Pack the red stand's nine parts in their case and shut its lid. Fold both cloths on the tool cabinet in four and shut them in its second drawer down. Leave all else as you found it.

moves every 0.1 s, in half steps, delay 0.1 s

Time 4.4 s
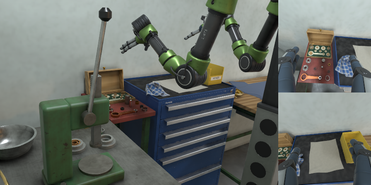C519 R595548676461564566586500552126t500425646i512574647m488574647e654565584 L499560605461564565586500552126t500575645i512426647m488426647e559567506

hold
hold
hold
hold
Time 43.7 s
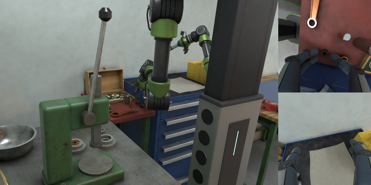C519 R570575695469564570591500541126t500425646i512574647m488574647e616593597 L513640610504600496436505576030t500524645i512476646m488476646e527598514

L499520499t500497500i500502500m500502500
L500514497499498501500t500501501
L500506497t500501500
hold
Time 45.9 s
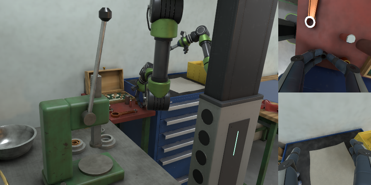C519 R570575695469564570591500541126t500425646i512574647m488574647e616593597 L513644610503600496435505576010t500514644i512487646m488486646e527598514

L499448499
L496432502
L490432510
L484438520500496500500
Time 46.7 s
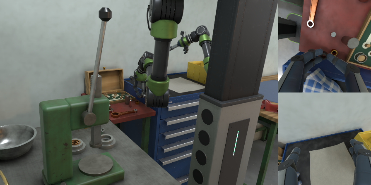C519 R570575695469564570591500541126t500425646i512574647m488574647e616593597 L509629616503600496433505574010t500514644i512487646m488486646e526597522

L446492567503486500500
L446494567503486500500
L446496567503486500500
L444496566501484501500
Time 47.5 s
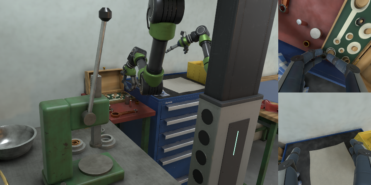C519 R570575695469564570591500541126t500425646i512574647m488574647e616593597 L492628637505600497420506559010t500514644i512487646m488486646e520591546

L442522545501464501500
L455530534501470501500
L474538519
L486538509501490501500
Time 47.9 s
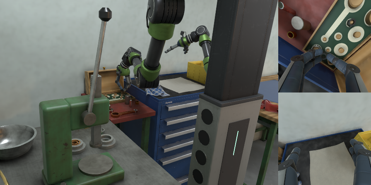C519 R570575695469564570591500541126t500425646i512574647m488574647e616593597 L483632645505600498409505542010t500514644i512487646m488486646e517586556

L494528500
hold
hold
hold
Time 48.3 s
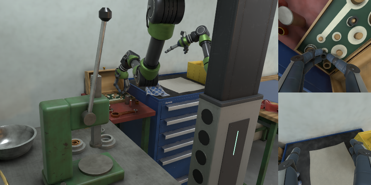C519 R570575695469564570591500541126t500425646i512574647m488574647e616593597 L481637647505600498408505538010t500514644i512487646m488486646e516585557

hold
L500500497
L500502497
L500506497499498499500
L500510497
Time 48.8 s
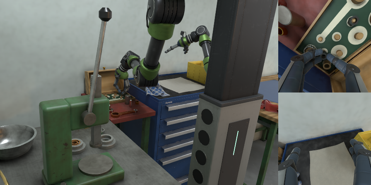C519 R570575695469564570591500541126t500425646i512574647m488574647e616593597 L481637647504600499408505538010t500514644i512487646m488486646e516585557

L500510497
L500510497
L500508497
L500506497
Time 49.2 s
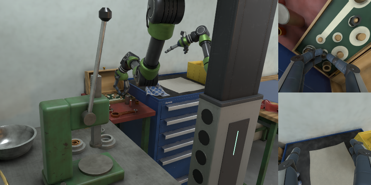C519 R570575695469564570591500541126t500425646i512574647m488574647e616593597 L481639647505600498407505537010t500514644i512487646m488486646e516585557

L500504497
hold
L500500497
hold
hold
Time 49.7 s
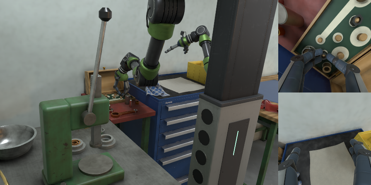C519 R570575695469564570591500541126t500425646i512574647m488574647e616593597 L481640647505600498407505537010t500514644i512487646m488486646e516585557

Lt500496499i500503499m500504499
Lt500501500i500501500m500501500
Lt500501500i500498500m500499500
Lt500502500i500497500m500497500
Lm500498500
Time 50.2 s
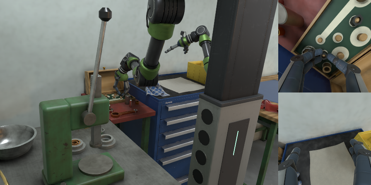C519 R570575695469564570591500541126t500425646i512574647m488574647e616593597 L481640647505600498407505537013t500515644i512486646m488485646e516585557

hold
hold
Li500499500m500499500
Lt500502500
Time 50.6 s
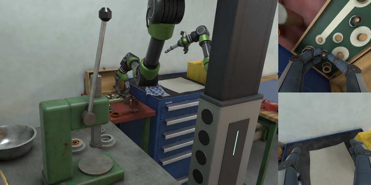C519 R570575695469564570591500541126t500425646i512574647m488574647e616593597 L481640647505600498407505537017t500517644i512483646m488483646e516585557

Li500498500m500498500
Lt500503501i500498501
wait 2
L500482497t500509500i500491500m500491500
L500464497t500518500i500483500m500482500
L498440496t500517500i500483500m500483500
L497424492
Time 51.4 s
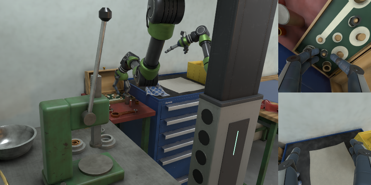C519 R570575695469564570591500541126t500425646i512574647m488574647e616593597 L481638647505600498407505537035t500527645i512475647m488475646e516585557

L489428476500492500500
L481444458500482500500m500498500
L471466437500472500500
L463484422500464500500
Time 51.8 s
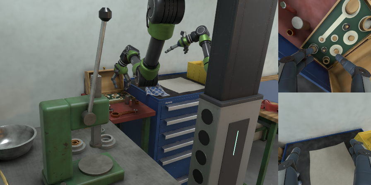C519 R570575695469564570591500541126t500425646i512574647m488574647e616593597 L480627644505600498406505534057t500537645i512464647m488464646e515585556

L457496414500460500500
L456502410499458501500
L456504410499458501500
L458506410499458501500
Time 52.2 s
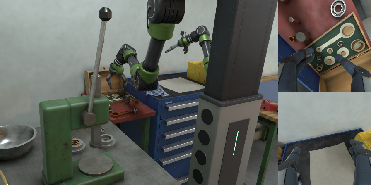C519 R570575695469564570591500541126t500425646i512574647m488574647e616593597 L473626632505600500401505514057t500538645i512463647m488464646e515589549

L463510411499458501500
L468514411499458501500
L471518411499458501500
L474522413499460501500
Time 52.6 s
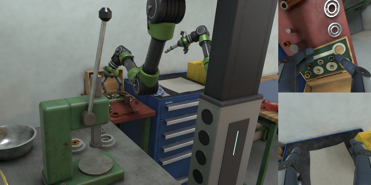C519 R569575695469564570591500541126t500425646i512574647m488574647e616593597 L467627618504600501401504490057t500538645i512463647m488464646e515592542

L477530422499462501500
L482538431499466501500
L488542454
L495542473499488501500
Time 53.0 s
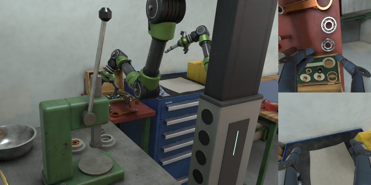C519 R569575695469564570591500541126t500425646i512574647m488574647e616593597 L463632605503600501405504469057t500538645i512463647m488464646e516594534

L498530487
L500518494
hold
hold
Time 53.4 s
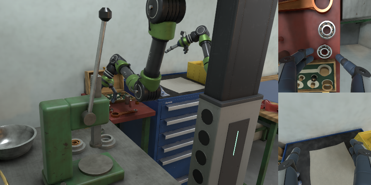C519 R569575695469564570591500541126t500425646i512574647m488574647e616593597 L462637602503600501407503464057t500538645i512463647m488464646e516595532

hold
hold
L501506499
L501514499
L501520499
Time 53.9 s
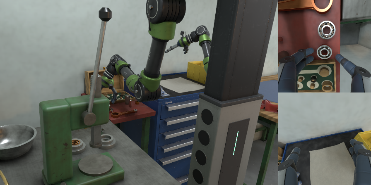C519 R569575695469564570591500541126t500425646i512574647m488574647e616593597 L462638602503600501407503464057t500538645i512463647m488464646e516595532

L501522499
L500524500
L501524499
L501516499501498501500
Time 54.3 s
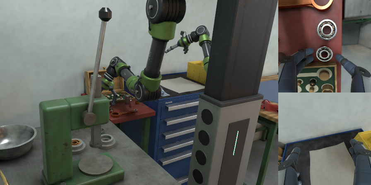C519 R569575695469564570591500541126t500425646i512574647m488574647e616593597 L462641602503600501407503464057t500538645i512463647m488464646e517595532

L501508499
hold
L501500499500500500500
hold
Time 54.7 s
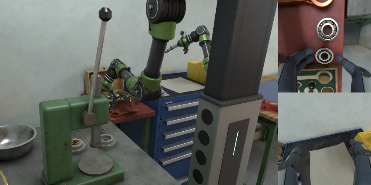C519 R569575695469564570591500541126t500425646i512574647m488574647e616593597 L462644602502600501407503464057t500538645i512463647m488464646e517595531

hold
Lt500495500i500505500m500505500
hold
Lt500495500i500505500m500505500
Lt500495500i500505500m500505500
Lt500495500i500505500m500505500
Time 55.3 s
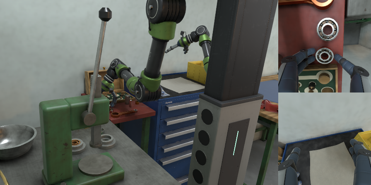C519 R569575695469564570591500541126t500425646i512574647m488574647e616593597 L462644602502600501407503464048t500533645i512468647m488468646e517595531

Lt500495500i500505500m500505500
Lt500501500i500506500m500505500
Lt500499500i500501500m500500501
Lt500493498i500505498m500504499
Lt500486497i500508498m500508498
Lt500482495i500512497m500512497
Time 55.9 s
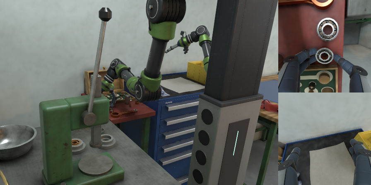C519 R569575695469564570591500541126t500425646i512574647m488574647e616593597 L462644602502600501407503464040t500530645i512473647m488473647e517595532

Li500512497m500512497
Li500514496m500513496
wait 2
L500484497
L500468500
L500448503
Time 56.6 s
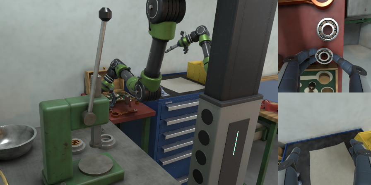C519 R569575695469564570591500541126t500425646i512574647m488574647e616593597 L462643602502600501407503464038t500528645i512473646m488473646e517595531

L500436508
L502438524500498500500
L503450541500496500500
L504466561500494500500
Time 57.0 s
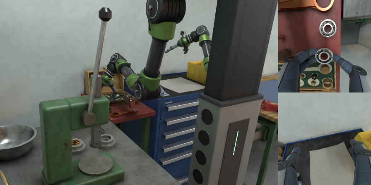C519 R569575695469564570591500541126t500425646i512574647m488574647e616593597 L462635604502600501407503464038t500528645i512473646m488473646e516594534

L503480576500492500500
L505488586500490500500
L508494589500490500500
L510496589500490500500
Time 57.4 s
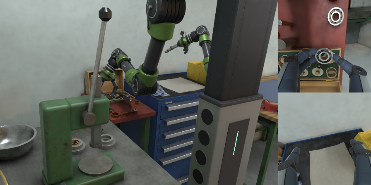C519 R569575695469564570591500541126t500425646i512574647m488574647e616593597 L463631615502600501408502460038t500528645i512473646m488473646e513591544

L515496587500492500500
L517498587501490499500
L522498588501490499500
L525500588501490499500
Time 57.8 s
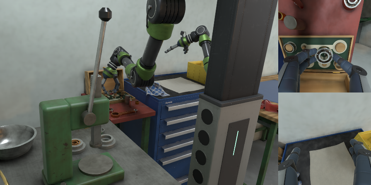C519 R569575695469564570591500541126t500425646i512574647m488574647e616593597 L465631630502600501411502455038t500528645i512473646m488473646e510584557

L526502590501492501500
L524508583501492501500
L522516570501492501500
L514524546
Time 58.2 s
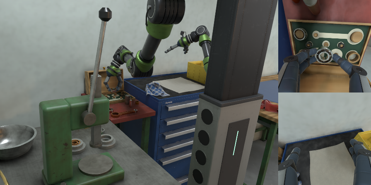C519 R569575695469564570591500541126t500425646i512574647m488574647e616593597 L469632644502600501413502451038t500528645i512473646m488473646e509575569

L509528522
L505520507
hold
hold
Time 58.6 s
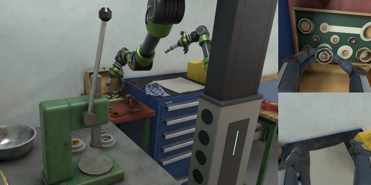C519 R570575695469564570591500541126t500425646i512574647m488574647e616593597 L471636650502600501414502448038t500528645i512473646m488473646e509570576

L500500497
hold
hold
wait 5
L498498496
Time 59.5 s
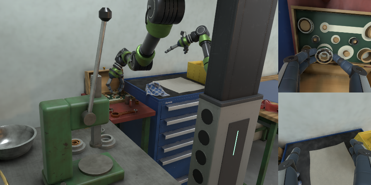C519 R570575695469564570591500541126t500425646i512574647m488574647e616593597 L471636650502600501414502448038t500528645i512473646m488473646e509570576

L498502496
L498504496
L501508496
L500508497
L500510497
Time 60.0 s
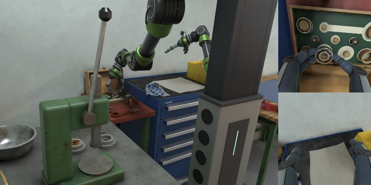C519 R570575695469564570591500541126t500425646i512574647m488574647e616593597 L470638650502600501414502448038t500528645i512473646m488473646e509570576

L500510497
L500510497
L500508497
L500506497
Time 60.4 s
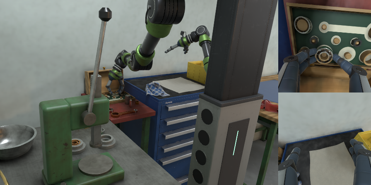C519 R570575695469564570591500541126t500425646i512574647m488574647e616593597 L470640650502600501414502448038t500528645i512473646m488473646e508569576

hold
hold
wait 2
Lt500492498i500507499m500506499
Lt500499500i500501500m500501500
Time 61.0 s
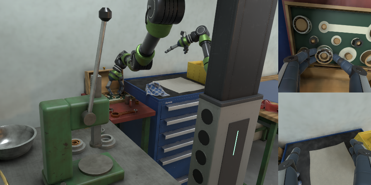C519 R570575695469564570591500541126t500425646i512574647m488574647e616593597 L470640650502600501414502448038t500528645i512473646m488473646e508569576

Lt500502500i500499500m500499500
Lt500503500i500497500m500497500
Lt500503500i500497500m500497500
hold
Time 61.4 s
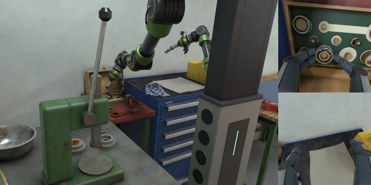C519 R570575695469564570591500541126t500425646i512574647m488574647e616593597 L470640650502600501414502448043t500531645i512471647m488471647e508569576

Li500498500m500498500
Lm500498500
hold
Lt500501500
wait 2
L501484496t500504500i500495500m500496500
L501468496t500504500
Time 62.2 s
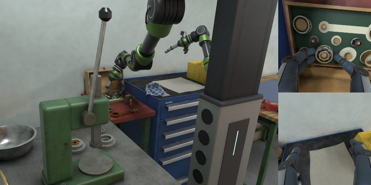C519 R570575695469564570591500541126t500425646i512574647m488574647e616593597 L470640650502600501414502448048t500533645i512468647m488468647e508569576

L498450487m500496500
L495442476500504500500
L490452452499508499500
L487466431499514499500
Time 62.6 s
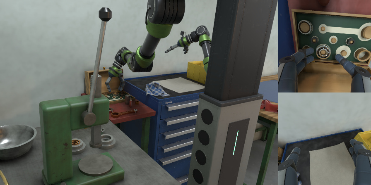C519 R570575695469564570591500541126t500425646i512574647m488574647e616593597 L470633648502600502414502449056t500537645i512464647m488464647e509571574

L483480413499516499500
L482488404500518500500
L481494400500518500500
L485496399500518500500
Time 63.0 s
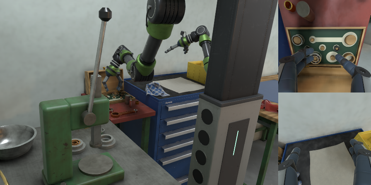C519 R570575695469564570591500541126t500425646i512574647m488574647e617593597 L467630635503600501410503457056t500537645i512464647m488464647e510580563

L489498400500520500500
L496502401500520500500
L500504400500520500500
L506506399500520500500
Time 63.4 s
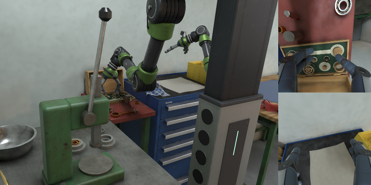C519 R569575695469564570591500541126t500425646i512574647m488574647e616593597 L465630620503600501406503467056t500537645i512464647m488464647e512589548

L507506398500522500500
L509506399500522500500
L509508399500522500500
L510508401500520500500
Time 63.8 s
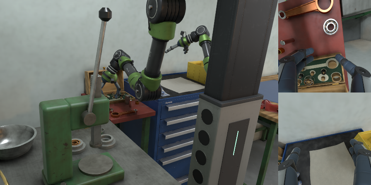C519 R569575695469564570591500541126t500425646i512574647m488574647e616593597 L466631604503600501402503479056t500537645i512464647m488464647e517595533

L509516405499520501500
L508522415499518501500
L506530440
L503534467
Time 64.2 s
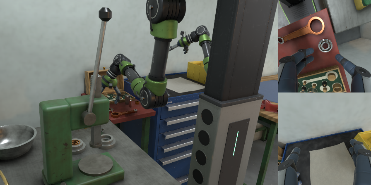C519 R569575695469564570591500541126t500425646i512574647m488574647e616593597 L467634590503600501401503489056t500537645i512464647m488464647e523597519

L502528486
hold
hold
hold
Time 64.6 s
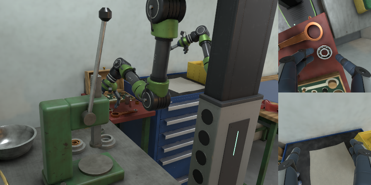C519 R569575695469564570591500541126t500425646i512574647m488574647e616593597 L467638587503600500400503491056t500537645i512464647m488464647e525598515

hold
hold
L501506499
L500514500
L500520500
